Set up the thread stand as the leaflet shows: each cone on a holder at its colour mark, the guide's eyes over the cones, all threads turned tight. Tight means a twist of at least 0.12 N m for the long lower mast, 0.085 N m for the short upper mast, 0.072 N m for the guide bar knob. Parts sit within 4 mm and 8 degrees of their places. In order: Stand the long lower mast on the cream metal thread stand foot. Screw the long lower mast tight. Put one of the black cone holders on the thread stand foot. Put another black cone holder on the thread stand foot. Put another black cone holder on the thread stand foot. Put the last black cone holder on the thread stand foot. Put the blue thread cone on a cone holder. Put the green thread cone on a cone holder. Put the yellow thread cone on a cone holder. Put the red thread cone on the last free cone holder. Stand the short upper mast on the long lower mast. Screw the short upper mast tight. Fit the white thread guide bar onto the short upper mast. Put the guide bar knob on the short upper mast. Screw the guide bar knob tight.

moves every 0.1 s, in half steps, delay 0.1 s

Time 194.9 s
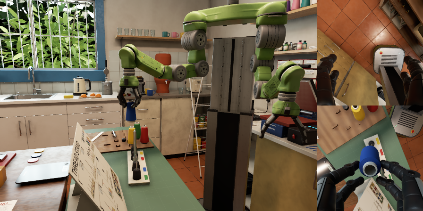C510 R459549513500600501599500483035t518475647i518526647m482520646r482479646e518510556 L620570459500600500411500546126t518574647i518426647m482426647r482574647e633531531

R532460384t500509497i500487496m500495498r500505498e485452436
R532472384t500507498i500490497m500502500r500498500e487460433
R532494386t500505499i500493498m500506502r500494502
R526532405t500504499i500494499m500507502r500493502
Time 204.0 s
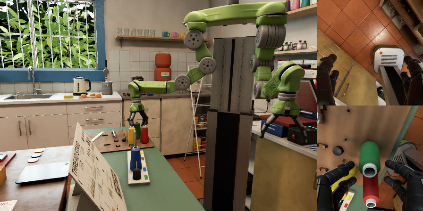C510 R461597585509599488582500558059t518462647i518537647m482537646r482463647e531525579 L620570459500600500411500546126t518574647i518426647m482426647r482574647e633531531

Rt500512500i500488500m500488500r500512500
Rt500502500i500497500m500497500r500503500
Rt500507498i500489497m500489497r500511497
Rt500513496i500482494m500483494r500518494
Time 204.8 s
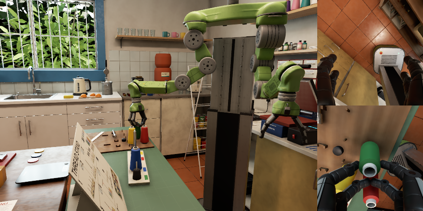C510 R461596585509599488582500558035t518475646i518525646m482507640r482494640e531525579 L620570459500600500411500546126t518574647i518426647m482426647r482574647e633531531

R500422500t500514496i500480494m500501502r500500501
R501394498t500511497i500484496m500505503r500495502
R497382480t500508498i500488497m500508503r500492503e495468497
R489388452501502498500t500506498i500491498m500509503r500490503e485476494
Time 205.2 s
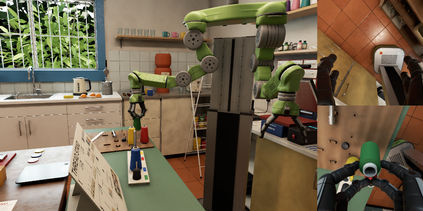C510 R461579585508599488582500557035t518475646i518526646m482509642r482492642e532520579 L620570459500600500411500546126t518574647i518426647m482426647r482574647e633531531

R481414418499504497500t500505499i500493499m500509503r500491503e477476488
R474448392498506499500t500504499i500494499m500507502r500493502
R471476377498506499500t500506499i500490498m500502501r500498501
R469488372498508499500t500509498i500485496m500495498r500505499
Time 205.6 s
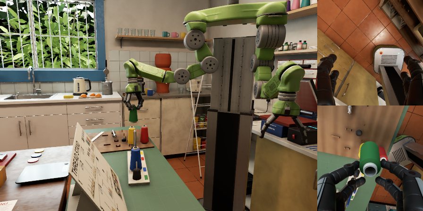C510 R457564566507599488584500555037t518474647i518527647m482519645r482482645e528516577 L621570459500600500411500546126t518574647i518426647m482426647r482574647e633531531

R470492370498508499500t500512497i500482495m500491497r500509497
R472494371498508499500t500511496i500484495m500493497r500507497
R471494373499508502500t500509498i500488497m500499500r500501500
R471492373499508502500t500506498i500491498m500505502r500495502
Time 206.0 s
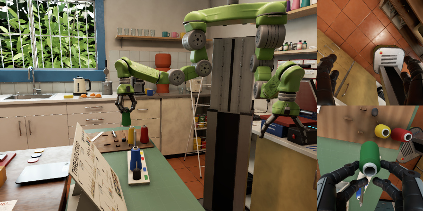C510 R450563539508599488587499550035t518475647i518526647m482512643r482489642e518517569 L620570459500600500411500546126t518574647i518426647m482426647r482574647e633531531

R472492371497506501500t500505499i500493498m500507503r500493503
R472492371497506501500t500504499i500494499m500507502r500493502
R478492372498508504500t500504499i500495499m500506501r500494501
R490492371498508504500t500503499i500495499
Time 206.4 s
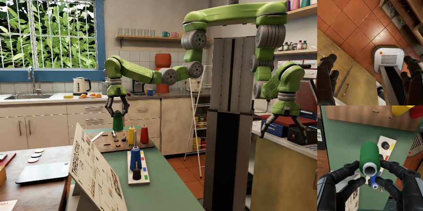C510 R443562512508599488589498546036t518474647i518526647m482518645r482482645e506515557 L620570459500600500411500546126t518574647i518426647m482426647r482574647e633531531

R511492373496508503500t500505499i500492498m500500499r500501500
R536490377496508503500t500509497i500487496m500494498r500506498
R561490385497508501500t500513496i500481494m500488496r500512496
R580492397497508501500t500514495i500480493m500488496r500512495
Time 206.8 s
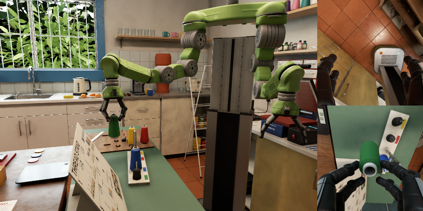C510 R447561486507599488591499541036t518474647i518526647m482518644r482483645e501512543 L620570459500600500411500546126t518574647i518426647m482426647r482574647e633531532

R591494405499506502500t500514496i500480494r500508497
R596492410499506502500t500511497i500484495m500499500r500501500
R590510416498506499500t500509498i500487497m500505503r500495503
R578540427498504499500t500507499i500490498m500508504r500492504
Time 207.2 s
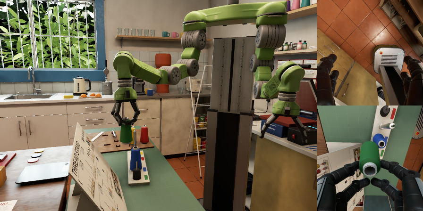C510 R465560465505599487593500536035t518475647i518526647m482509641r482491641e508513533 L621570459500600500411500546126t518574647i518426647m482426647r482574647e633531532

R556560452t500506499i500492498m500508503r500492503
R527558478497502501500t500505499i500493499m500507502r500493502
R506544496t500504499i500494499m500506501r500494501
R500520504i500495499
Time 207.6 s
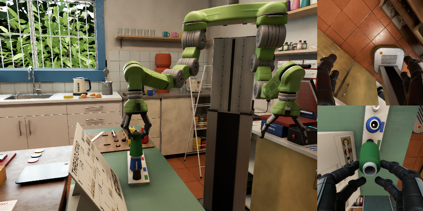C510 R475571456505599487594500535036t518474647i518526647m482518645r482483645e514517529 L621570459500600500411500546126t518574647i518426647m482426647r482574647e633531532

Rt500503499m500503501r500497501
hold
Rt500506499i500491498m500498500r500502500
R502510501t500507498i500489497m500495499r500505499
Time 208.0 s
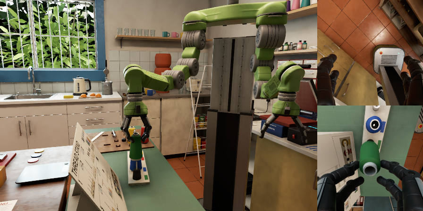C510 R475573456505599486594500534037t518474647i518527647m482521646r482479646e514518529 L621570459500600500411500546126t518574647i518426647m482426647r482574647e633531532

R504532502t500508498m500495498r500505498
R504552502t500506498i500491497m500498499r500502499
R502562501t500505499i500493498m500502500r500498500
R502564501t500504499i500494498m500504501r500496501
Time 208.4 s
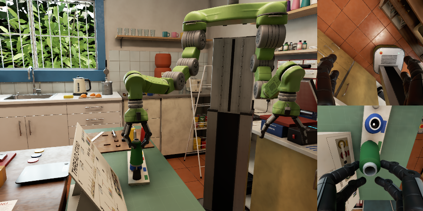C510 R475581456505599487594500535036t518474647i518526647m482517645r482484645e514520529 L621570459500600500411500546126t518574647i518426647m482426647r482574647e633531532

R502562501i500495499m500504501r500496501
R502552501i500494499r500498501
R501536503t500506499i500491498m500499500r500501500
R501520503t500507498i500488497m500495499r500504499
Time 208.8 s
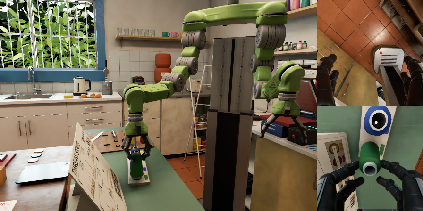C510 R475594456505599487594500535036t518474647i518527647m482521646r482480646e514522529 L620570459500600500411500546126t518574647i518426647m482426647r482574647e633531532

Rr500505499
Ri500490497m500498499r500502499
Rt500505498i500492498m500502500r500499500
Rt500504499i500494499m500504501r500497501
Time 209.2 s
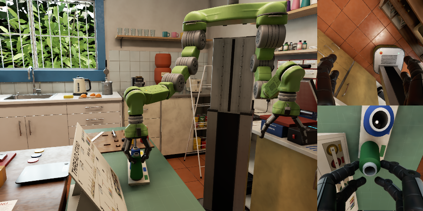C510 R475595456505599486594500535035t518474647i518526647m482517645r482484645e514522529 L621570459500600500411500546126t518574647i518426647m482426647r482574647e633531532

Rt500502500i500497500m500501501r500499501
Rt500501500i500500501m500498500r500501500
Rt500499500i500501500m500498499r500501499
Rt500499500i500501500m500500499r500500499
Rt500498500i500502500m500502500r500498500
Rt500497499i500503499m500504500r500496500
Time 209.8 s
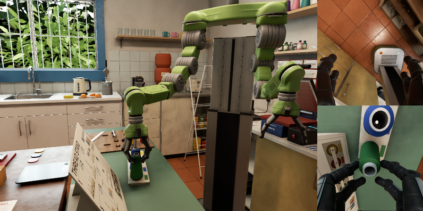C510 R475595456505599486594500535039t518473647i518528647m482518645r482483645e514522529 L621570459500600500411500546126t518574647i518426647m482426647r482574647e633531532

Rt500492499i500508499m500513501r500487501
Rt500490500i500511500m500517502r500483502
Rt500493500i500508500m500515501r500485501
Ri500504500m500510501r500490501
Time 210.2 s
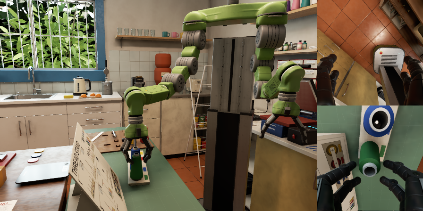C510 R475595456505599486594500535056t518464647i518536647m482530646r482470646e514522529 L621570459500600500411500546126t518574647i518426647m482426647r482574647e633531532

hold
hold
hold
hold
R501480503
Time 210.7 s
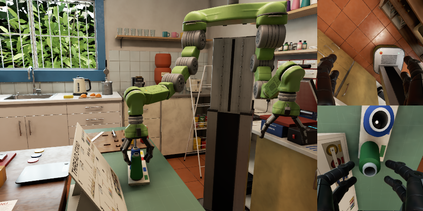C510 R475595456505599486594500534059t518462647i518538647m482537647r482463647e514522529 L621570459500600500411500546126t518574647i518426647m482426647r482574647e633531532

R501452503
R499428511500502500500
R495414527503506499500
R490428560504512500500
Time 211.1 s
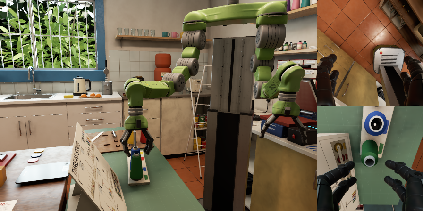C510 R475585457505599486594500533059t518462647i518538647m482537647r482463647e514522530 L621570459500600500411500546126t518574647i518426647m482426647r482574647e633531532

R479462597504520500500
R475492624504526500500
R472502634507528499500
R472504634507528499500
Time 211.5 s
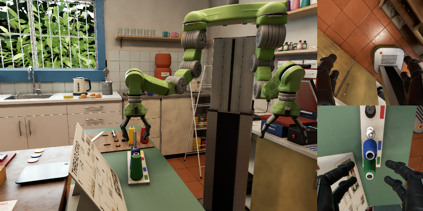C510 R470577478502599488598500519059t518462647i518538647m482537647r482463647e517526542 L621570459500600500411500546126t518574647i518426647m482426647r482574647e633531532

R471504631507530499500
R473504632507530499500
R473504632509530500500
R472504634509528500500
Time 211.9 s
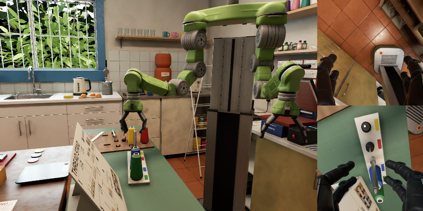C510 R464578505500600491600500497059t518462647i518538647m482537647r482463647e522531557 L620570459500600500411500546126t518574647i518426647m482426647r482574647e633531531

R471504636507528499500
R471504636508530497500
R471502636508530497500
R473504632507528499500
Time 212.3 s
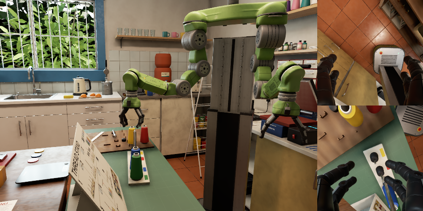C510 R458579533500600495597499476059t518462647i518538647m482537647r482463647e526533567 L621570459500600500411500546126t518574647i518426647m482426647r482574647e633531531

R473506632507528499500
R478518608505524498500
R489536566505514498500
R496538529
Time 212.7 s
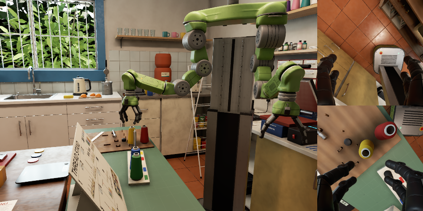C510 R453582557500600498591499459059t518462647i518538647m482537647r482463647e527533573 L620570459500600500411500546126t518574647i518426647m482426647r482574647e633531531

R500520509502502501500
R501504503
hold
hold
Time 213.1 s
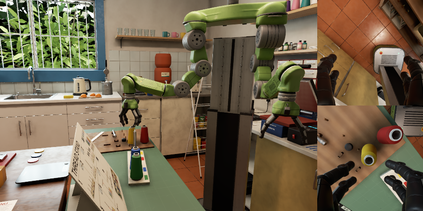C510 R452586559500600499591499458059t518462647i518538647m482537647r482463647e527534573 L620570459500600500411500546126t518574647i518426647m482426647r482574647e633531531

hold
R499524502
R499548502
R499554502
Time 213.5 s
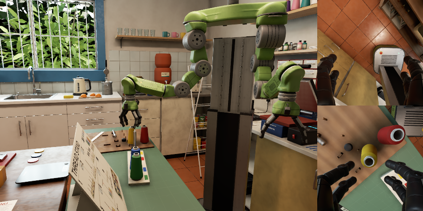C510 R452589559501600499591499458059t518462647i518538647m482537647r482463647e527535573 L621570459500600500411500546126t518574647i518426647m482426647r482574647e633531531

R499544502
R502526501
R504508502
hold
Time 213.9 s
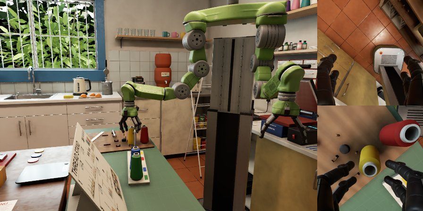C510 R452597559501600499591499458059t518462647i518538647m482537647r482463647e527538573 L620570459500600500411500546126t518574647i518426647m482426647r482574647e633531531

hold
hold
hold
Rt500506500i500494500m500494500r500506500
Rt500511500i500489500m500489500r500511500
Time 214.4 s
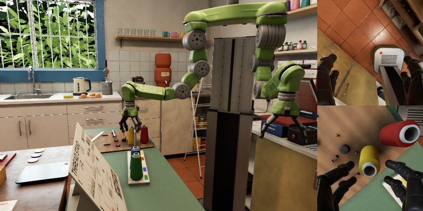C510 R452597559500600499591499458059t518462647i518538647m482537647r482463647e528538574 L620570459500600500411500546126t518574647i518426647m482426647r482574647e633531531

Rt500512500i500488500m500488500r500512500
Rt500502500i500497500m500497500r500503500
Rt500507499i500489498m500490498r500510498
Rt500513496i500481494m500481494r500519494
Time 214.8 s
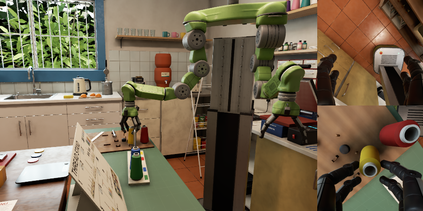C510 R452597559500600499591500458040t518472647i518528647m482528647r482473647e528538574 L620570459500600500411500546126t518574647i518426647m482426647r482574647e633531531

Rt500518494i500475491m500475491r500525491
Ri500478492m500482493r500518493
R503484499t500517495i500477492m500490497r500510497
R503456495t500514496i500480494m500499501r500501501
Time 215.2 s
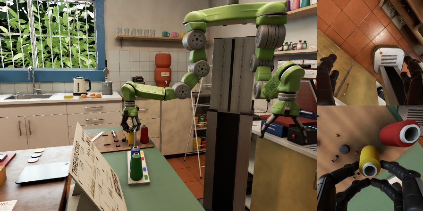C510 R452597559500600499591499458033t518475646i518525646m482507640r482494640e528538574 L620570459500600500411500546126t518574647i518426647m482426647r482574647e633531531

R507434470t500512497i500484495m500503502r500497502
R517428432t500509498i500488497m500506503r500494503e493474483
R523430402t500507498i500491498m500509503r500491503
R525432389t500505499i500493499m500509503r500491503
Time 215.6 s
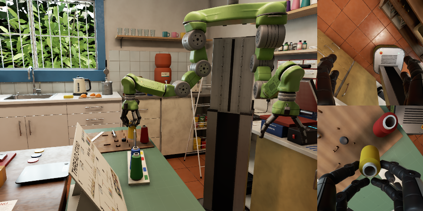C510 R454584550500600500591500458034t518475647i518525646m482510642r482490642e527534572 L620570459500600500411500546126t518574647i518426647m482426647r482574647e633531531

R524434387i500494499m500508502r500492502
R524436387t500504499i500495499m500506502r500494502
R521458407
R515498440t500506499i500491498m500499500r500501500
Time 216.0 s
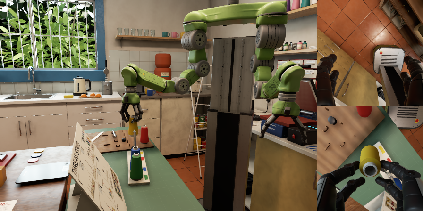C510 R459571526500600500591500458035t518475647i518526647m482519645r482481645e524529565 L620570459500600500411500546126t518574647i518426647m482426647r482574647e633531531

R509522473t500507498i500489497m500496499r500504499
R504514493m500495498r500505498
Ri500491497m500498499r500502499
R501498503t501505499i500493499m500502501r500498501
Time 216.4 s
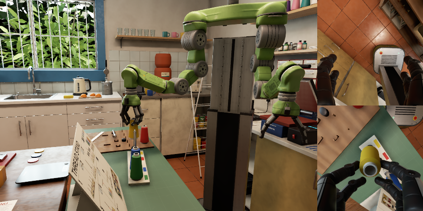C510 R460574520500600500591500458034t518475647i518526647m482516644r482484644e522530562 L620570459500600500411500546126t518574647i518426647m482426647r482574647e633531531

Rt501504499i500494499m500504501r500496501
R504512502t500503499i500496499m500505501r500495501
R504532505m500504501r500496501
R504552505i500495499m500502501r500498501
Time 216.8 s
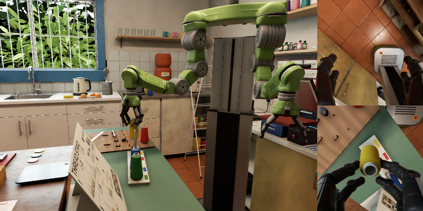C510 R460576520500600499591499458035t519475647i518526647m482520645r482481645e523530562 L621570459500600500411500546126t518574647i518426647m482426647r482574647e633531531

R501562503t500506498i500490497m500496499r500503499
R500564500t500510497i500485496m500491497r500509497
R502562501i500484495m500490496r500510496
R502552501i500485496m500493498r500507498
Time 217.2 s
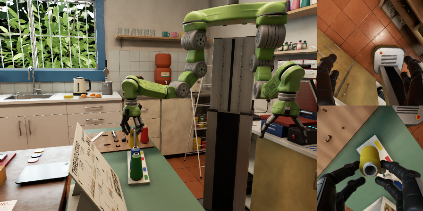C510 R460589520501600500591499458034t518475646i518525647m482516644r482484644e524535563 L620570459500600500411500546126t518574647i518426647m482426647r482574647e633531531

R502538501t500509498i500488497m500499500r500501500
R502520501t500507499i500491498m500504502r500496502
R502506501t500505499i500493498m500506502r500494502
Rt500504499i500494499m500507502r500494502
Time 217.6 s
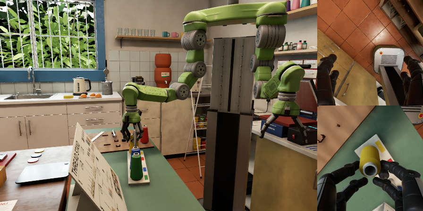C510 R460596520500600499591499458034t518475647i518525647m482514644r482486644e524537563 L620570459500600500411500546126t518574647i518426647m482426647r482574647e633531531

Rt500504499i500495499m500506502r500495502
Rt500503499i500496499r500496501
Rt500502500i500498500m500501500r500499500
Rt500501500i500499500m500497499r500502499
Rt500499500i500501500m500498499r500502499
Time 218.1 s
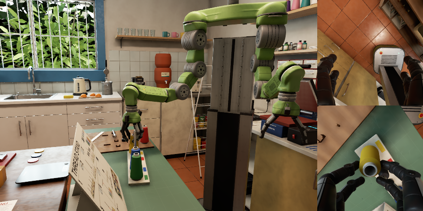C510 R460596520500600499591500458036t518474647i518526647m482519645r482481645e524537563 L620570459500600500411500546126t518574647i518426647m482426647r482574647e633531531

Rt500498500i500501500m500500499r500500499
Rt500498500i500502500m500502500r500498500
Rt500497500i500503500m500503500r500497500
Rt500492500i500508500m500512501r500488501
Rt500490500i500511500m500517502r500483502
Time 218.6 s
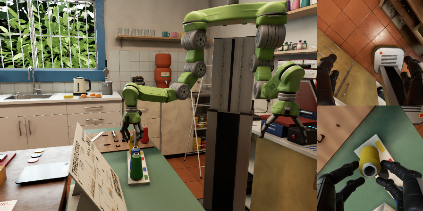C510 R460596520500600499591499458042t518471647i518529647m482520645r482480645e525537563 L620570459500600500411500546126t518574647i518426647m482426647r482574647e633531531

Rt500493500i500508500
Ri500504500m500510501r500490501
hold
hold
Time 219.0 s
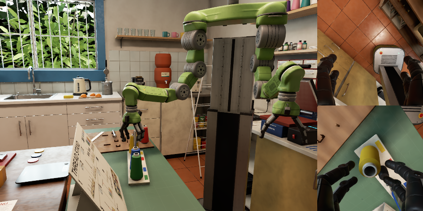C510 R460596520500600499591500458058t518463647i518537647m482536647r482464647e525537563 L620570459500600500411500546126t518574647i518426647m482426647r482574647e633531531

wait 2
R501480503500498500500
R502452505
R501440521497480501500
R499450546493452501500
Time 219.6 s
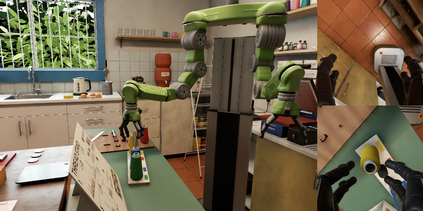C510 R460592521500600499591500459058t518463647i518537647m482537647r482463647e525536563 L620570459500600500411500546126t518574647i518426647m482426647r482574647e633531531

R497466568490430502500
R496480579488420501500
R494486582488418501500
R493488584487418498500
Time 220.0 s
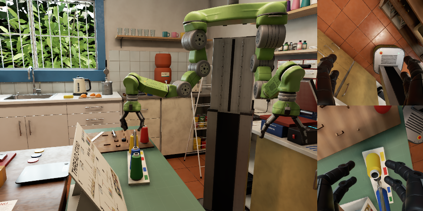C510 R459584533501600492600500502058t518463647i518537647m482537647r482463647e528534569 L621570459500600500411500546126t518574647i518426647m482426647r482574647e633531531

R496488583489418495500
R500488583489416495500
R515488580490416493500
R538488576493418492500
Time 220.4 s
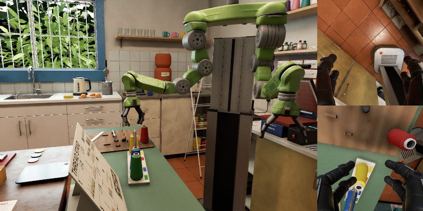C510 R459581550510599486581500559058t518463647i518537647m482537647r482463647e527530573 L620570459500600500411500546126t518574647i518426647m482426647r482574647e633531531

R561488570494418490500
R583490563497420489500
R576504548497436492500
R549528527499460493500
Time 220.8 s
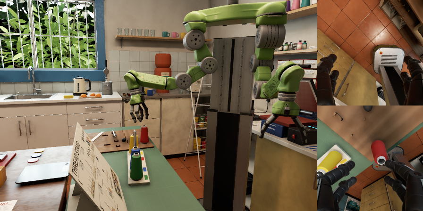C510 R470579565523597490535501594058t518463647i518537647m482537647r482463647e533522576 L620570459500600500411500546126t518574647i518426647m482426647r482574647e633531531

R521536511500482496500
R505522503501494498500
hold
hold
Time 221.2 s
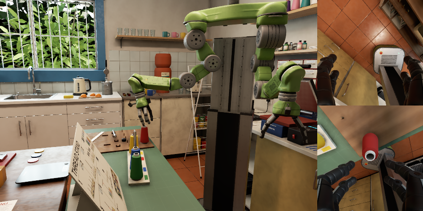C510 R477584569527596494517501599058t518463647i518537647m482537647r482463647e536522576 L621570459500600500411500546126t518574647i518426647m482426647r482574647e633531531

hold
hold
hold
R504500500
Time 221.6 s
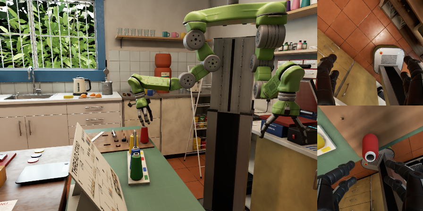C510 R477584569527596495517501599058t518463647i518537647m482537647r482463647e536522576 L620570459500600500411500546126t518574647i518426647m482426647r482574647e633531531

hold
hold
hold
R499524502
